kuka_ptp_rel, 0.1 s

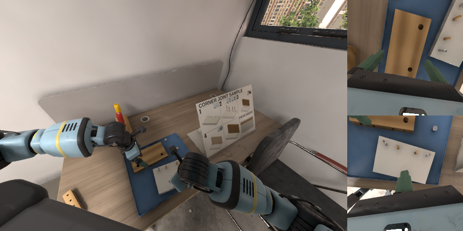R joints 73 12 -72 114 -142 97 22, 394 44 71, 25 22 -94, 88 -47 13, 0. L joints 90 62 -86 119 -114 62 13, 452 245 55, 21 -22 -95, -73 -68 -1, 110. Torso joints 415. Base. Camera 191 20 580, 73 18 -66, 23 -97 0

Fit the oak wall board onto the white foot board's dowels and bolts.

L: PTP_REL {A1 -0.60, A2 -0.80, A3 -0.20, A4 -1.14, A5 -0.57, A6 -0.58, A7 -0.13}
